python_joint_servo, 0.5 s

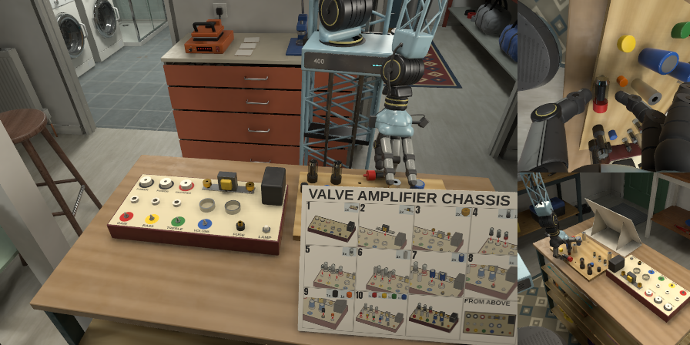R joints -48 36 -18 142 -15 -10 29, 455 204 63, 26 0 -96, 90 35 25, 41, tips 0 -33 176, 30 123 158, 0 31 178, -30 125 157. Torso joints 557. Base. Camera 1363 160 708, -74 -29 -61, -33 94 -5
arm.servo_j([-0.842, 0.635, -0.316, 2.478, -0.262, -0.169, 0.507])
arm.gripper.move(0.041)
arm.move_thumb(0.000, -0.033, 0.176)
arm.move_index(0.030, 0.123, 0.158)
arm.move_middle(0.000, 0.031, 0.178)
arm.move_ring(-0.030, 0.125, 0.157)
torso.move(0.557)
base.move(0.000, 0.000, 0.000)

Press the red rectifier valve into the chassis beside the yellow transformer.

arm.servo_j([-0.857, 0.669, -0.326, 2.481, -0.240, -0.214, 0.501])
arm.move_index(0.030, 0.126, 0.156)
arm.move_ring(-0.030, 0.125, 0.156)
torso.move(0.556)
